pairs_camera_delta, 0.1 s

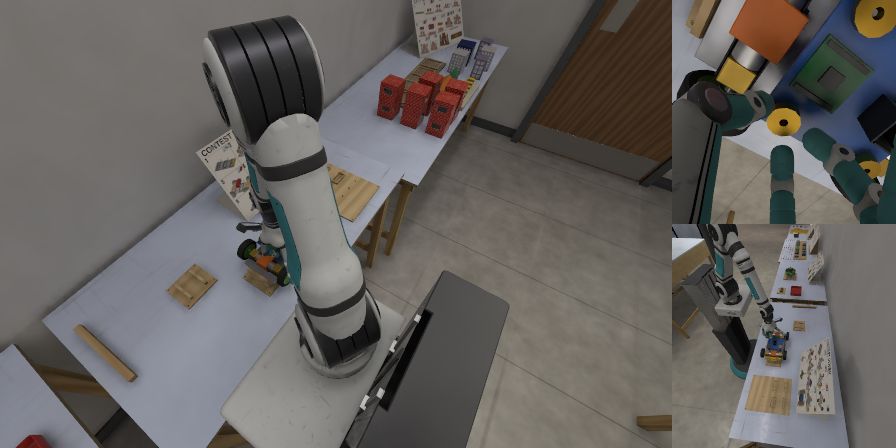R -162 77 880, 0 58 81, 79 -50 36, 30, tips 0 -25 148, 113 -36 129, 13 19 147, -14 17 146, -113 -37 129. Base. Camera 1735, 0 -59 -81

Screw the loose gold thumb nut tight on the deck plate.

position x=+0 y=+0 z=+0 rotation rx=+0.0 ry=-14.0 rz=-19.5 grip=+2 thumb thumb_x=+0 thumb_y=+0 thumb_z=-1 index index_x=+0 index_y=+0 index_z=+0 middle middle_x=+2 middle_y=+1 middle_z=+0 ring ring_x=+0 ring_y=+2 ring_z=+0 little little_x=+0 little_y=+0 little_z=+0 | base forward=+0 left=+0 turn_left=+0.0
